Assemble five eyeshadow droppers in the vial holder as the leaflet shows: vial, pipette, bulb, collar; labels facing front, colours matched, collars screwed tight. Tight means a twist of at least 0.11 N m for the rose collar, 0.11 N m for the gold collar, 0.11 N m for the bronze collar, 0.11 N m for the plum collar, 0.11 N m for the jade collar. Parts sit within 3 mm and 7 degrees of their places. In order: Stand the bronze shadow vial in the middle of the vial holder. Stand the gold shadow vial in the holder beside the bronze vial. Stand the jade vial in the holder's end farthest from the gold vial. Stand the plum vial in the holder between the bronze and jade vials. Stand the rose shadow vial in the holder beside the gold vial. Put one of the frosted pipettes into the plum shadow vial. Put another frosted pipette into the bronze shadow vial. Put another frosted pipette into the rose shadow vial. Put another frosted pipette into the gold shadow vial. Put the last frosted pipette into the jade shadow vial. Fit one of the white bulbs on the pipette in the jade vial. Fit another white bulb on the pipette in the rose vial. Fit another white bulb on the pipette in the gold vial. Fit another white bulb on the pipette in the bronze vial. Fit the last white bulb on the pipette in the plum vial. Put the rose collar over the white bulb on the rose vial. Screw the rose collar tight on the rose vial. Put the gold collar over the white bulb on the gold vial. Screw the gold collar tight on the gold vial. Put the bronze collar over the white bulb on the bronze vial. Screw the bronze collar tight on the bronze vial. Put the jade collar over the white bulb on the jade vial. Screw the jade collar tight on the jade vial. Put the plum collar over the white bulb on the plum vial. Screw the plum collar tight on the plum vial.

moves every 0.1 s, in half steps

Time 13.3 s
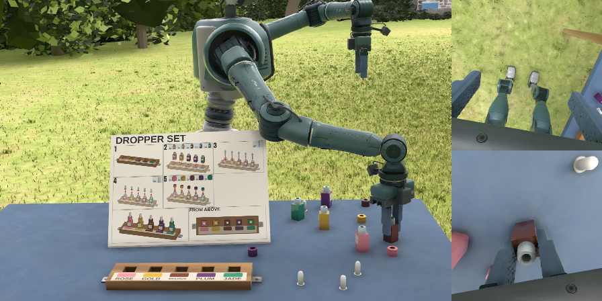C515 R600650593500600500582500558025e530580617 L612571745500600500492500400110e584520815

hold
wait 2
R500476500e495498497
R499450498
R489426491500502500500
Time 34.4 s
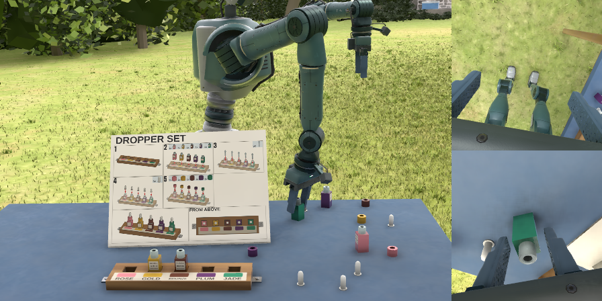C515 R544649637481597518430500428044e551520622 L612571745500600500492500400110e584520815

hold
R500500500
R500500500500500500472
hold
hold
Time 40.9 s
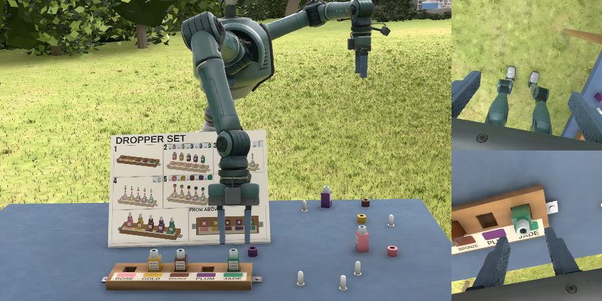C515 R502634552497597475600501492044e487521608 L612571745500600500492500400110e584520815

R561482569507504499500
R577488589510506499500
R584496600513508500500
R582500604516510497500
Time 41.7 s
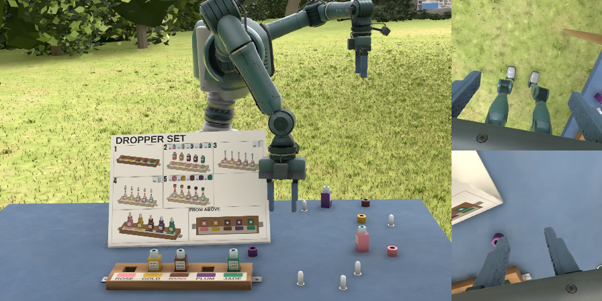C515 R532631591498600493598501480044e498512609 L612571745500600500492500400110e584520815

R567498617520514493500
R564498616520514493500
R562498618519512495500
R562498618519512495500
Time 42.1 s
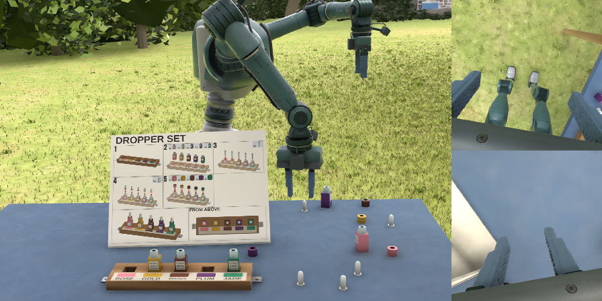C515 R546630615502600507595500470044e500515607 L612571745500600500492500400110e584520815

R561498619518512493500
R559500617516512494500
R559500617513512494500
R558504616513510494500
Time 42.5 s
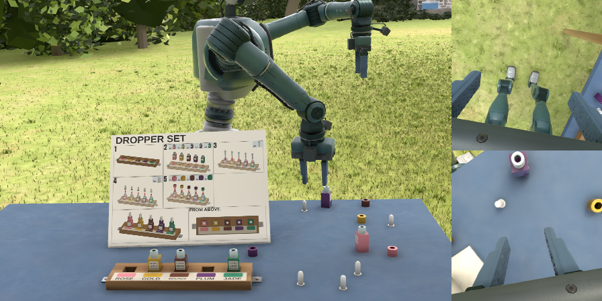C515 R559630640507598518593500462044e502529604 L612571745500600500492500400110e584520815

R554510608512508495500
R546518589507506496500
R530524558503504497500
R516524531502502499500
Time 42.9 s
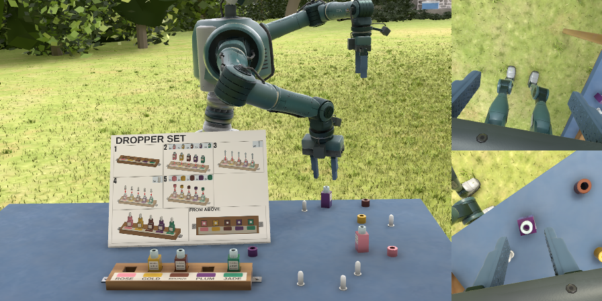C515 R568633658510597523591500458044e505556604 L612571745500600500492500400110e584520815

R505518512502500499500
R501512504
hold
hold
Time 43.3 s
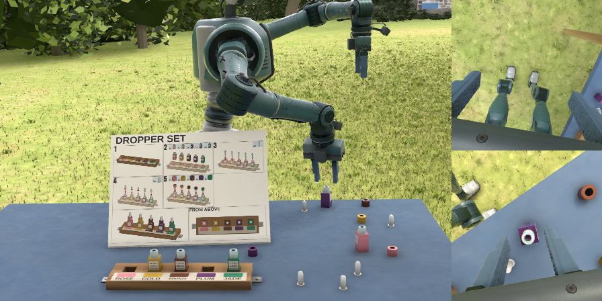C515 R569636660511597523591500458044e506560604 L612571745500600500492500400110e584520815

hold
R500520500
R500540500
R500552500
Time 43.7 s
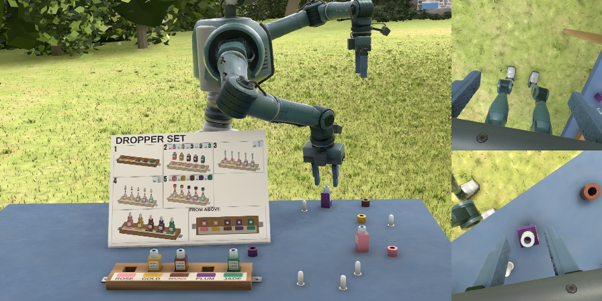C515 R569640660511597523591500458044e506563605 L612571745500600500492500400110e584520815

R500550500
R500540500
R499528498
R500516500
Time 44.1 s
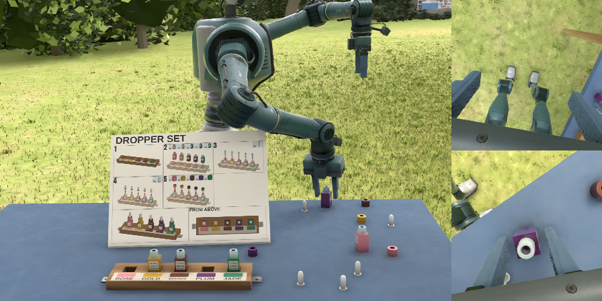C515 R569649660511597523591500458044e506569607 L612571745500600500492500400110e584520815

R500506500
hold
R500498500500498500472
hold
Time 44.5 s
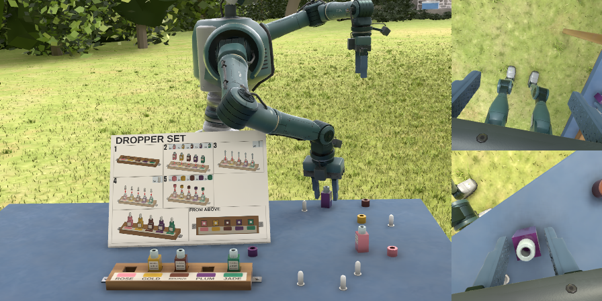C515 R569649660511597523591500459041e506569607 L612571745500600500492500400110e584520815

R500500500
hold
hold
hold
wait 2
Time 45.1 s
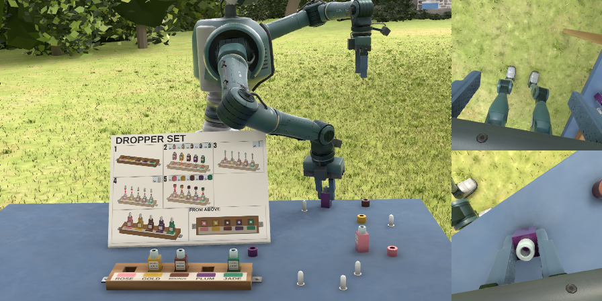C515 R569649660511597523591500459025e506569607 L612571745500600500492500400110e584520815

R500478500
R497452497
R496420485500504500500
R488398476500506500500
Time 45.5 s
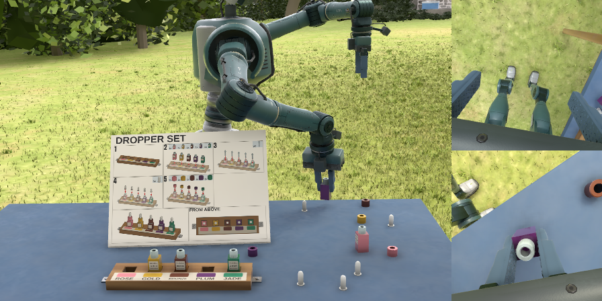C515 R569643660511597523591500459025e505561605 L612571745500600500492500400110e584520815

R483380467500510500500
R480374464501512502500
R478372461503514500500e468316524
R475374458502518499500
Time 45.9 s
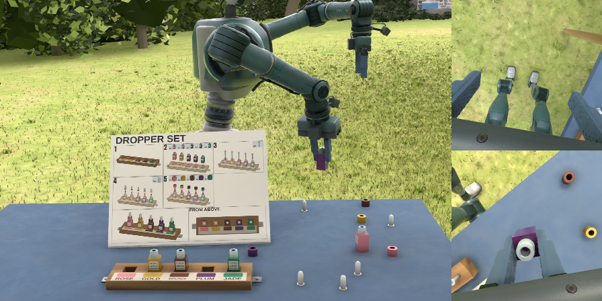C515 R564615651513597522587500451025e501526604 L612571745500600500492500400110e584520815

R470382449500520500500
R465390440500520500500
R456404429500520500500
R449418420501522502500
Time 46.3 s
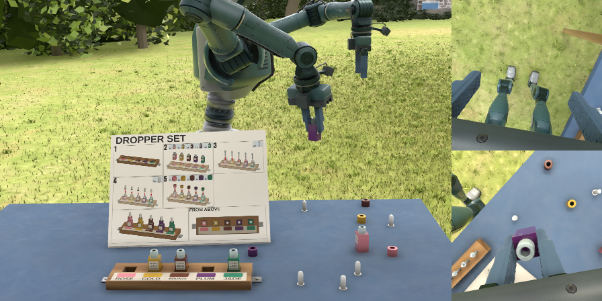C515 R557592639517597520579499438025e483503617 L612571745500600500492500400110e584520815

R440434410501524502500
R435450401500524500500
R430468395500526500500e422522537
R424482391501528502500e437528527
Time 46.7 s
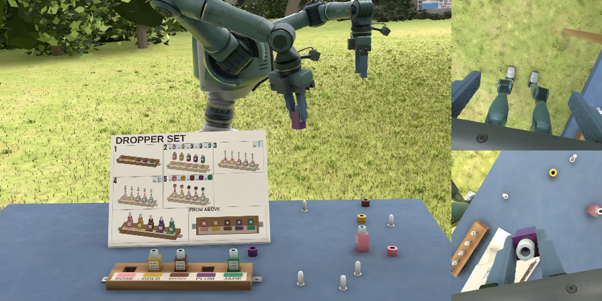C515 R544580620520596517566499425025e464501628 L612571745500600500492500400110e584520815

R423492390500528503500e456520522
R419498388498528501500e470510520
R419502391498528501500
R416502390498528501500
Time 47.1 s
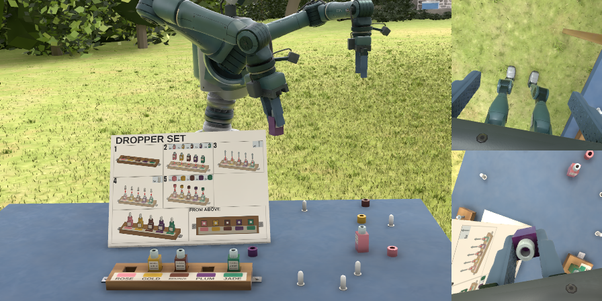C515 R527579597524596513549500413025e456505633 L612571745500600500492500400110e584520815

R414504392498528501500
R411506394500528503500
R409510398500528503500
R409514401498528501500
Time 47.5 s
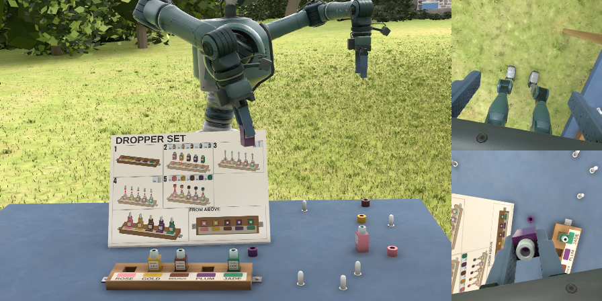C515 R509580576525596509531500405025e455509632 L612571745500600500492500400110e584520815

R417528413498524501500
R429546424498522501500
R442570437500520503500
R451592447500520503500
